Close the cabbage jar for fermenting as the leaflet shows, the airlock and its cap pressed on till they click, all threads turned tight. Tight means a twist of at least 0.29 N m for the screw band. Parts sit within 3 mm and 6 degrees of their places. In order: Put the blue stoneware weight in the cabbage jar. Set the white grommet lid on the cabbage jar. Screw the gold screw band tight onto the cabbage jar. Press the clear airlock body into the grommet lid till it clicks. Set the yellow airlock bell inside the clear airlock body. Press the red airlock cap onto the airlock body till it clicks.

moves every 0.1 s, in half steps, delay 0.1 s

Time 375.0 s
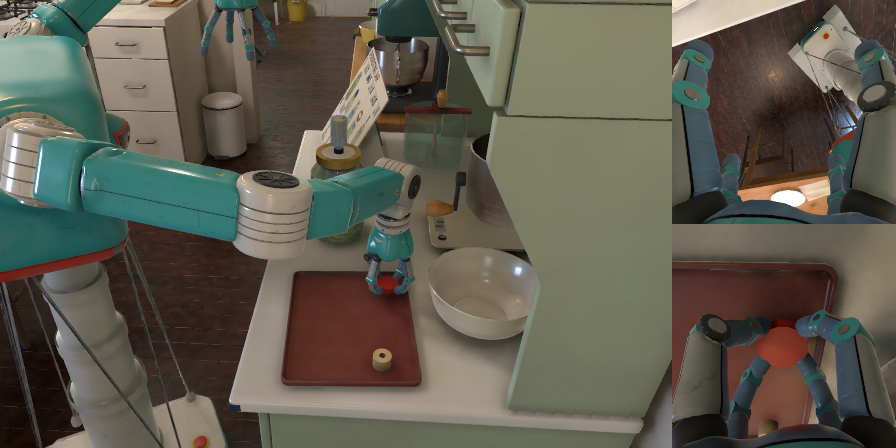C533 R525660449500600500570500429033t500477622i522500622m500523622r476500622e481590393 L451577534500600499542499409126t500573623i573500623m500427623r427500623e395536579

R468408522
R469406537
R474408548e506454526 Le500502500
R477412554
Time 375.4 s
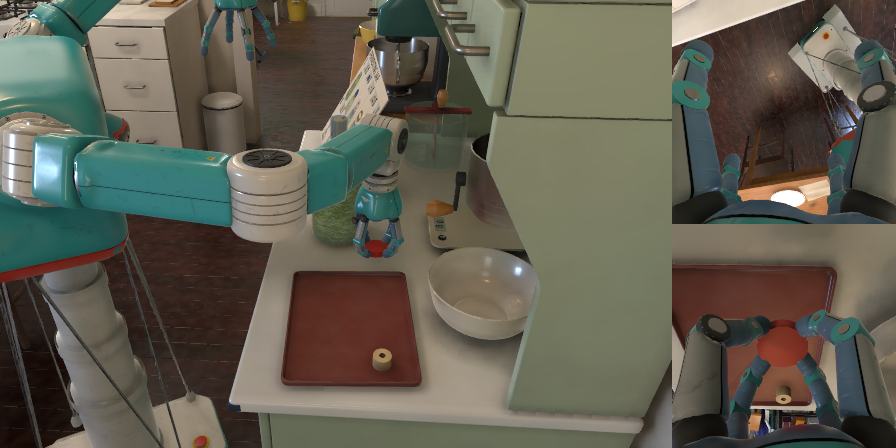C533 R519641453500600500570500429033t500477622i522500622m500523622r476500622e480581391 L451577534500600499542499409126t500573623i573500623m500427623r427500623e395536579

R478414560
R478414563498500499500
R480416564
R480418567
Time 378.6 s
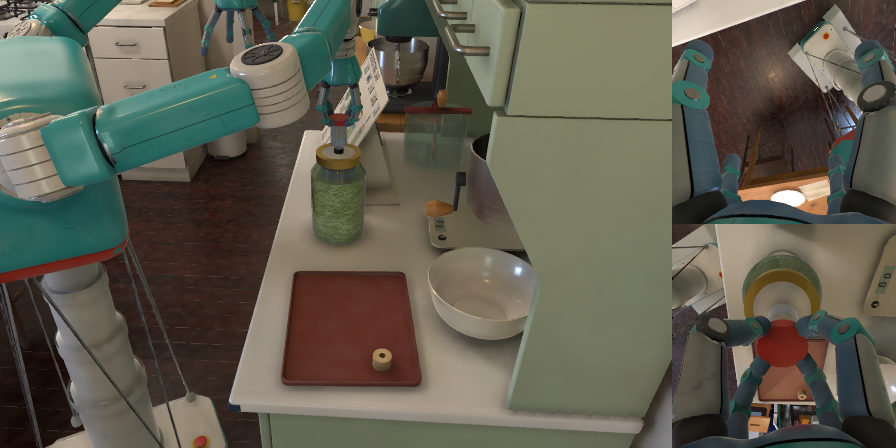C533 R502602503500600505570503429033t500477622i522500622m500523622r476500622e478563434 L451577534500600499542499409126t500573623i573500623m500427623r427500623e395536579

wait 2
R498494499t500515493i478500489m499478489r522500490
R498496499501498498500t500499500i499500500m500499500r501500500
R498496499501496498500t500499500i501500500m500501500r499500500
R498494499502496501500t500498500i502500500m500502500r498500500
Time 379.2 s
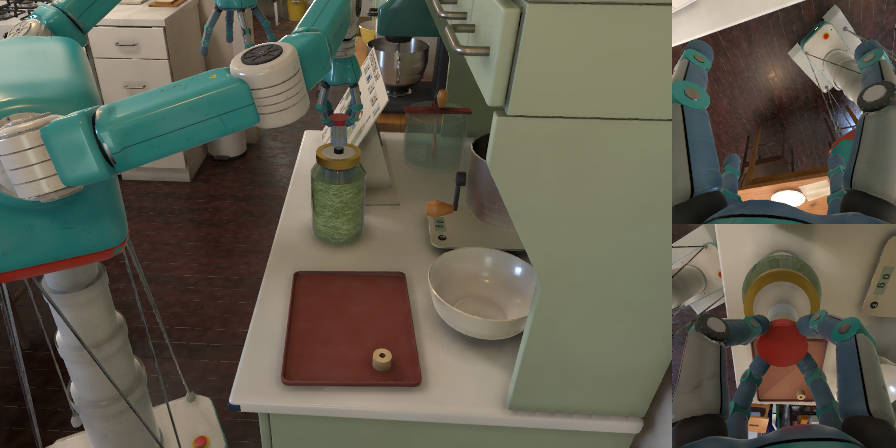C533 R502602503501600505572503430037t500474622i524500623m500525623r474500622e478563433 L451577534500600499542499409126t500573623i573500623m500427623r427500623e395536579

R498482499t500497500i503500500m500503500r497500500
R497464498t500492500i510500500m500509500r492500500
R489444485t500483500i519500499m500518500r482500500
R477436467t500483501i519500500m500519501r482500501
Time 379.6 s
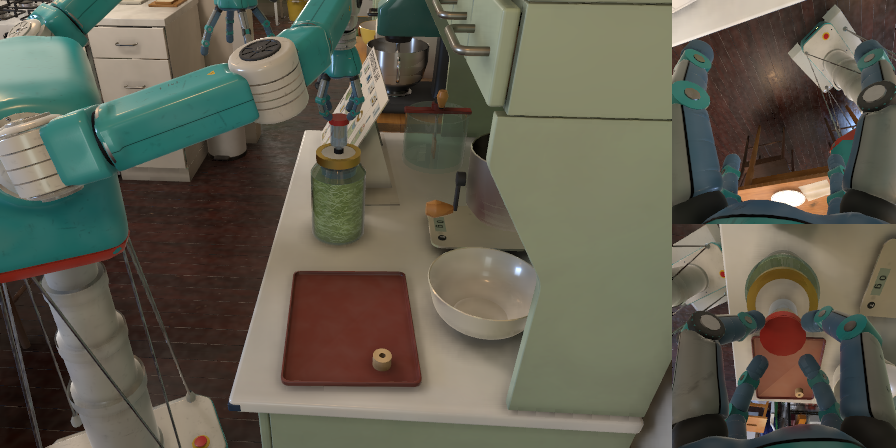C533 R501595502500600506572504431054t500465623i533500623m500533623r466500623e477560433 L451577535500600499542499409126t500573623i573500623m500427623r427500623e395536579

R461452441r488500500e506470436
R447474422m500507500r494500500
R443488417t500498500r498500500
R447492422
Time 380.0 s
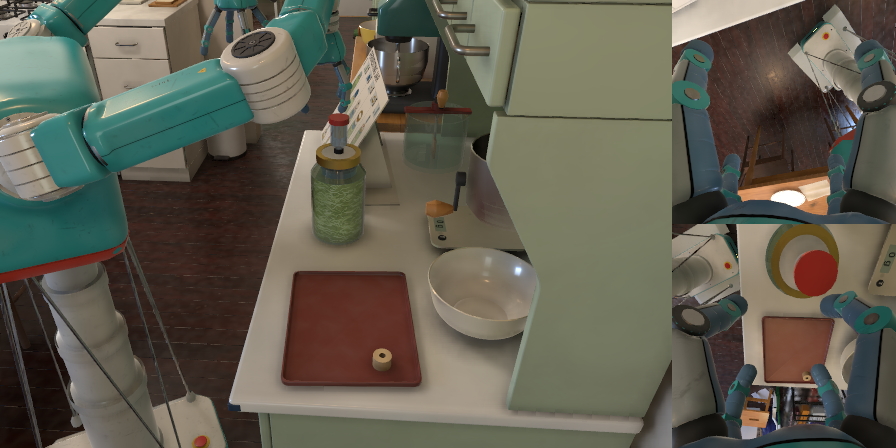C533 R492588487501600506572504431079t500454623i546500623m500546623r454500623e479555415 L451577534500600499542499409126t500573623i573500623m500427623r427500623e395536579

R458494441
R470496459
R483496479
hold
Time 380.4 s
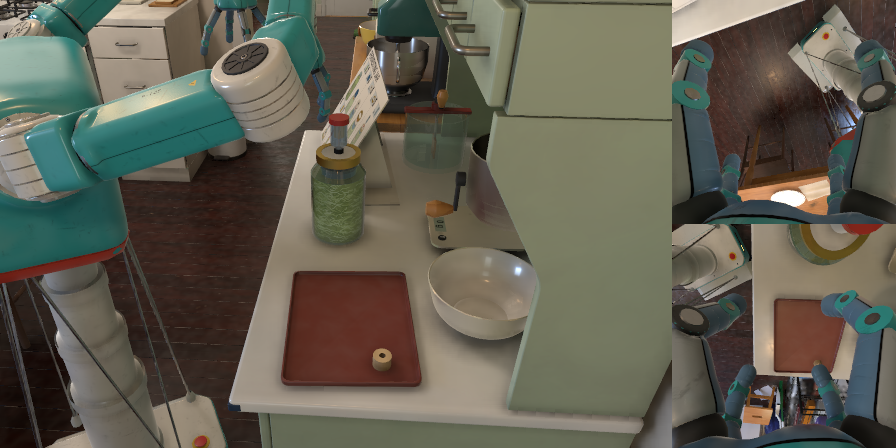C533 R485587477500600506572504431080t500453623i546500623m500547623r454500623e478555405 L451577534500600499542499409126t500573623i573500623m500427623r427500623e395536579

R498498499
hold
hold
hold
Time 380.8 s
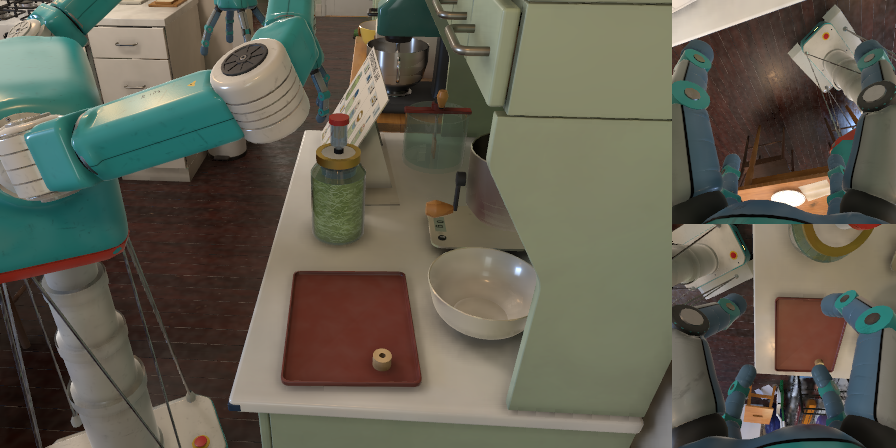C533 R485588477500600506572504431080t500453623i546500623m500547623r454500623e478555405 L451577534500600499542499409126t500573623i573500623m500427623r427500623e395536579

hold
hold
hold
hold
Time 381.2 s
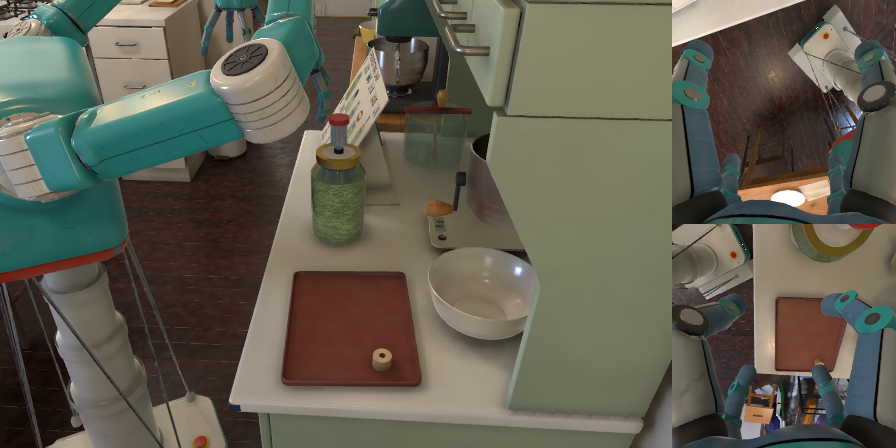C533 R485588477500600506572504431080t500453623i546500623m500547623r454500623e478555405 L451577534500600499542499409126t500573623i573500623m500427623r427500623e395536579

done
